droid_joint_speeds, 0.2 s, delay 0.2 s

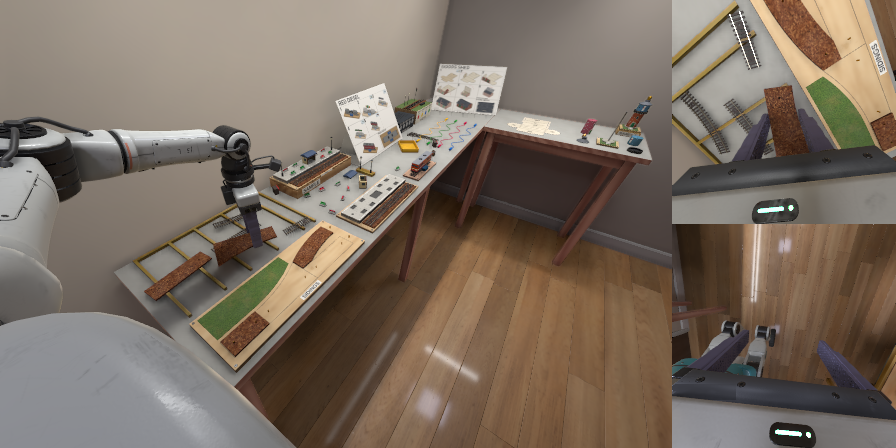R joints -9 135 34 111 139 -90 39, 345 -274 377, 0 0 -100, 0 -100 0, 128. L joints 95 74 -110 74 -85 75 -26, 446 561 68, 0 1 -100, -42 -91 -1, 54. Torso joints 322. Base. Head 37 39. Camera 138 52 554, 62 47 -63, 60 -80 0

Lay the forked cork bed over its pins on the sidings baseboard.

[0.00, 0.01, 0.01, -0.03, 0.02, -0.03, -0.01, 0.00, 0.16, 0.18, -0.12, 0.59, -0.16, -0.02, -1.25, 0.62, -0.011, 0.000, 0.000, 0.00, 0.00, 0.00]
